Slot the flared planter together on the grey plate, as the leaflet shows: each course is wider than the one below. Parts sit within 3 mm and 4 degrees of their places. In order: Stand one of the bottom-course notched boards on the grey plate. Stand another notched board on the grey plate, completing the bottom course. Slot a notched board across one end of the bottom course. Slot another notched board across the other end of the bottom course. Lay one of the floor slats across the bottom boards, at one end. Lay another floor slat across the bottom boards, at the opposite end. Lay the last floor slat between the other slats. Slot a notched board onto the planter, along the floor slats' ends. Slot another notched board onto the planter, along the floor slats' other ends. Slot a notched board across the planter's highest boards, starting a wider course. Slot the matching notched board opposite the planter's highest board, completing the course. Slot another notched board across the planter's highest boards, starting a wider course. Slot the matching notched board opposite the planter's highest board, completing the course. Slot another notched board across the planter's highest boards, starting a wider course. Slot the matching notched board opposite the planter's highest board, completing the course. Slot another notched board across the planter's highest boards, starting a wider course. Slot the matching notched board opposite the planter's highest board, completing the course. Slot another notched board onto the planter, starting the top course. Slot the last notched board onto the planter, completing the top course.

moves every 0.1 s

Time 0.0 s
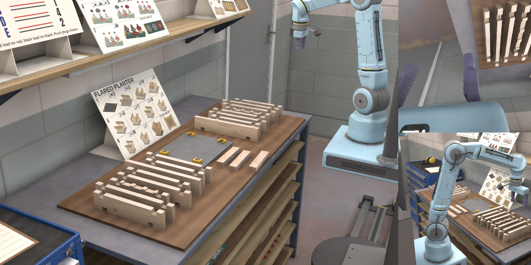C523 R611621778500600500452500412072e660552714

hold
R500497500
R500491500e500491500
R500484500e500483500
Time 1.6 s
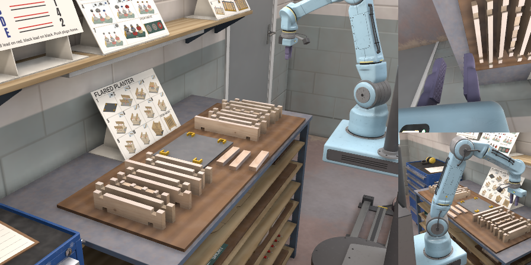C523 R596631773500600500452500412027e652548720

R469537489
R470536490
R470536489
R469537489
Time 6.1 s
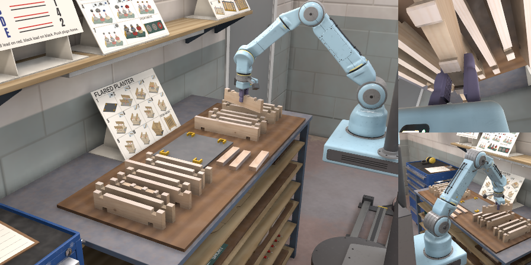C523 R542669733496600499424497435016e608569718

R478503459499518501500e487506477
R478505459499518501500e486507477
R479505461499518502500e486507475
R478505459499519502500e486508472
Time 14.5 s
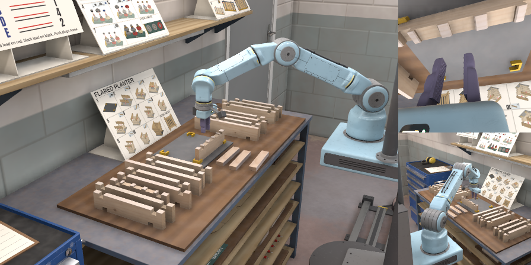C523 R499679667500600500453500412027e576599678

B500549500
B500554500
B500559499
B500562499
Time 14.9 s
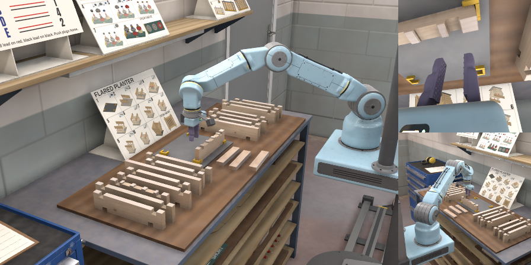C523 R487679646500600500452500412027e565599658

B500565500
B500568500
B500569500
B499568500
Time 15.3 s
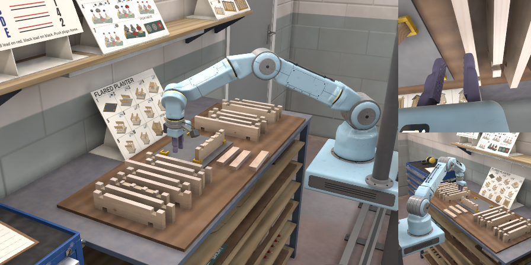C523 R473679619500600500452500412027e551599633

B499564500
B500561499
B500558499
B500553500
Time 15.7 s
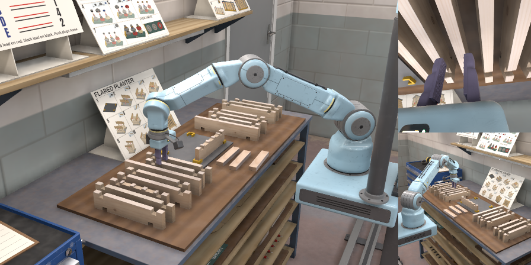C523 R460679597500600500452500412027e538599609

B500547500
B500540500
B500532500
B500524500
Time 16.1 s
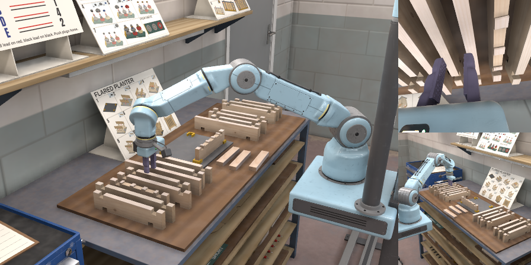C523 R452679582500600500452500412027e530599593

B500515500
B500507500
hold
hold
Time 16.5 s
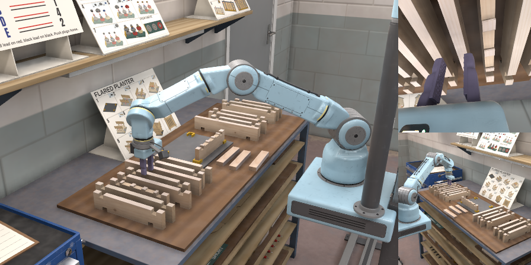C523 R451679580500600500452500412027e528599590

hold
hold
R492504485
R485507471
R485512471
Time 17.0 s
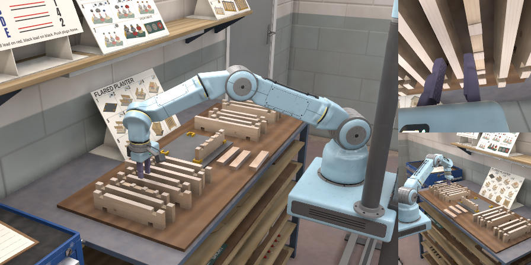C523 R448680574501600500452500412027e525605586

R490514482
R495519492
R498524497
R500524500
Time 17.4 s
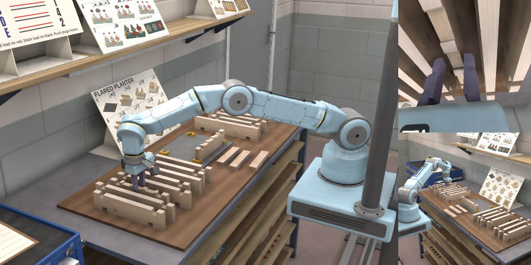C523 R445688569501600500452500412027e522614583

R501520501
R501514502
R501507502
hold
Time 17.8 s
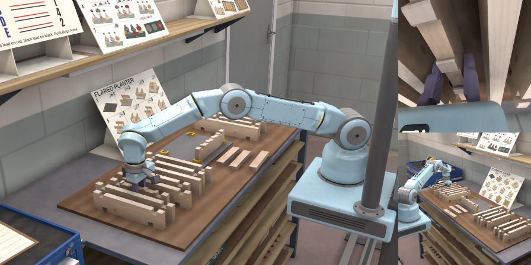C523 R446695570500600500452500412027e522616583

R500500500
hold
R500500500500500500473
hold
hold
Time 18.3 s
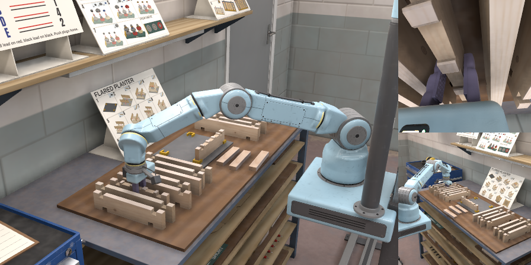C523 R446695570500600500452500412020e522616583

hold
hold
hold
hold
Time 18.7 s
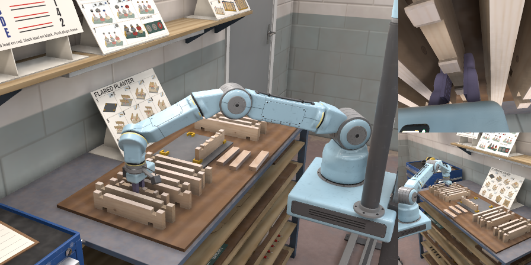C523 R446695570500600500452500412016e522616583

hold
R500487500
R500472500500499500500
R501457502500496500500
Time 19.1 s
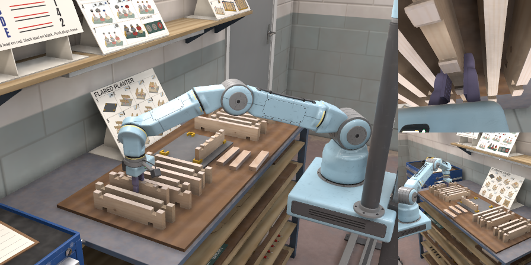C523 R446687570500600500453500412016e523613583

R502451505499492500500
R505455519499487499500
R509467534499483499500
R512483545498481499500
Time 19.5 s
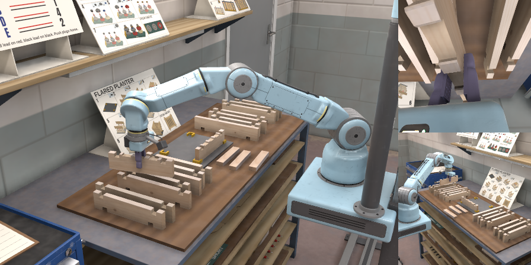C523 R448670580501600499473499404016e527602589

R513493550498481499500
R514501552498481499500
R513504551499482499500
R514504553499481499500
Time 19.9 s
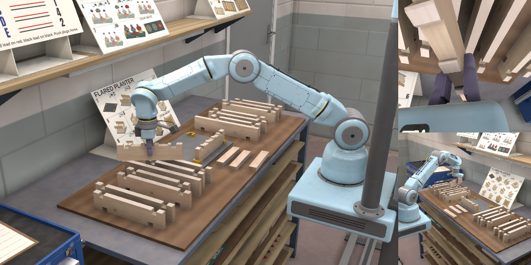C523 R454670602503600497501497400016e530594604

R514504552498481499500
R514505552498481499500
R513505551499482500500
R513505551499482500500
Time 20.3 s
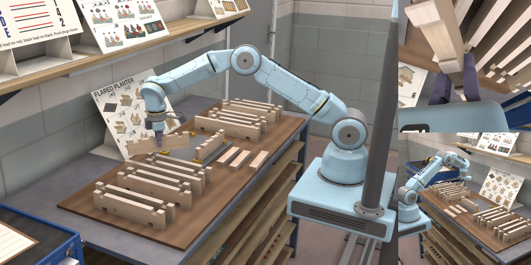C523 R461673625505600495529494404016e534592618

R514505553499481499500
R514505553498481499500
R514505552498481499500
R513505551499482499500
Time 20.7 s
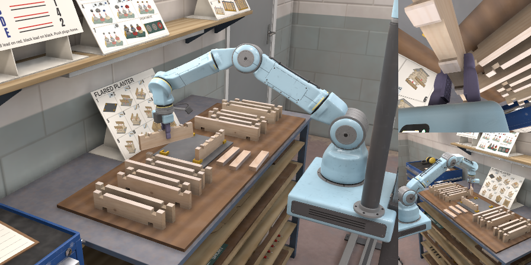C523 R467675647509599494555491417016e537595632

R513505553499481499500
R513505553498481500500
R514507552498481500500
R513513550499481499500
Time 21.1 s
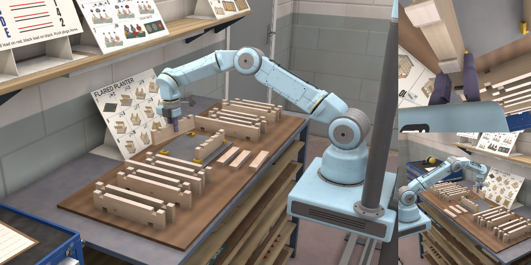C523 R473678670511599495576488436016e540600644

R512519545499482499500
R508523531499485499500
R504522516499489500500
R501514505
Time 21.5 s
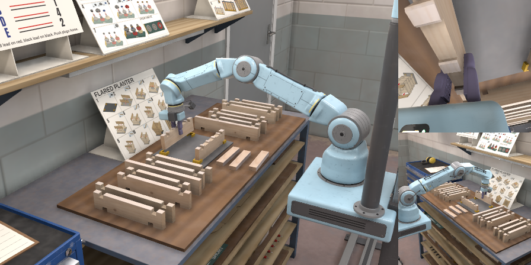C523 R476687681513599495587486452016e540610652

hold
R500499500
R500500500500500500500
hold
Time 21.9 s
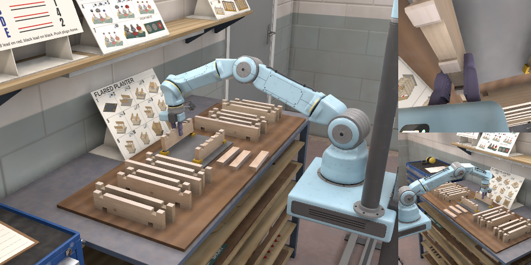C523 R476688682513599495587487452016e540610652

R500502499
R501505498500499500500
R500506498
R500504499
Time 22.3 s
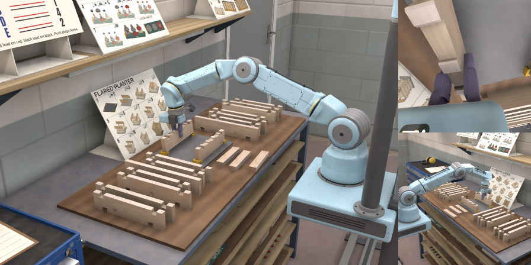C523 R476689681513599495587487453016e540611652

R499502497499500500500
R498502496
R496502498500500500500
R494502500500500501500
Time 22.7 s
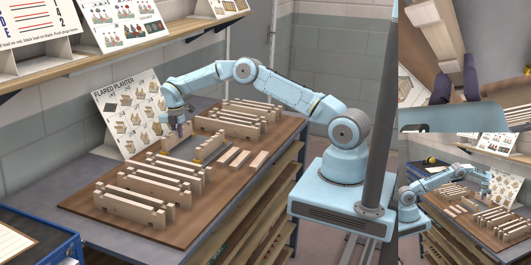C523 R475690681512599494588486454016e540612652

R495503500502501503500
R498504500504500506500
R500505500504499508500
R501506499504499508500e513484507
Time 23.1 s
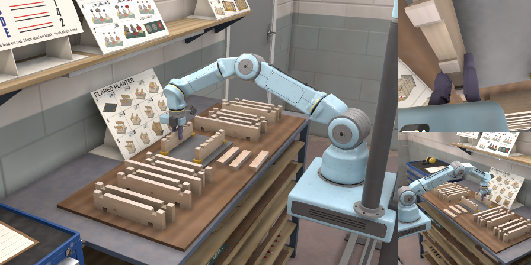C523 R475692681505600499588495452016e542608653

R501505499503499506500
R501503499
R500502499
hold
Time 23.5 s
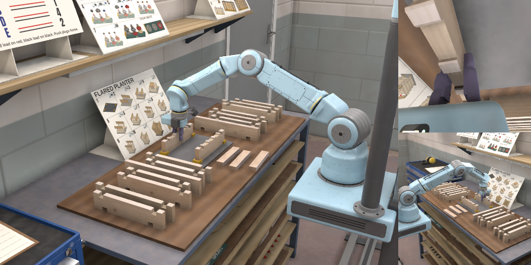C523 R476693681500600500588500453016e545605655

hold
R500501500500500499511
hold
R500501500
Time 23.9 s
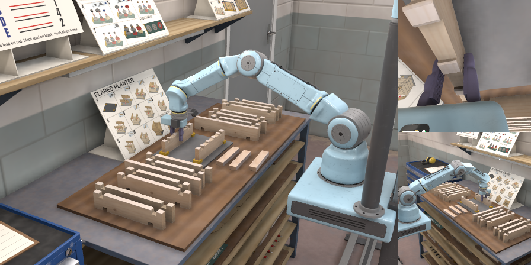C523 R476693680501600500588499453027e544606655

hold
R501498500
R502495499
R502487499
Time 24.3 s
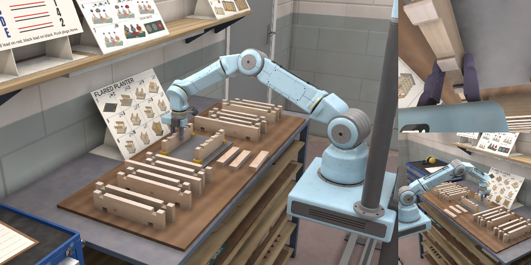C523 R476692680501600500588499453027e545605655

R501477499
R500467500500502500500
R501460500500506500500
R504462502500511500500
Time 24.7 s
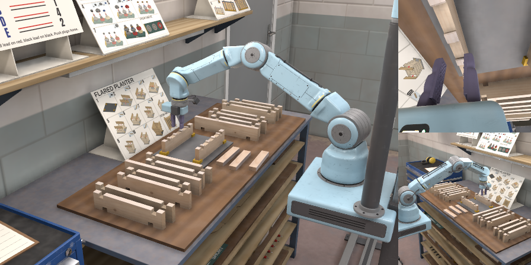C523 R477677680501600500585499448027e547598652

R510470505500516500500
R516480509500519500500
R520488512500519500500
R523494513500519500500
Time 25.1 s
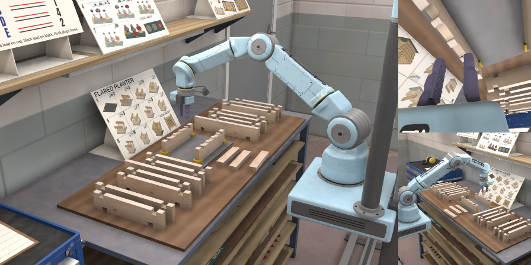C523 R484669684501600500567500426027e552590651

R524499514500519500500
R524501514500518500500
R524503513500518500500
R525505513500519500500
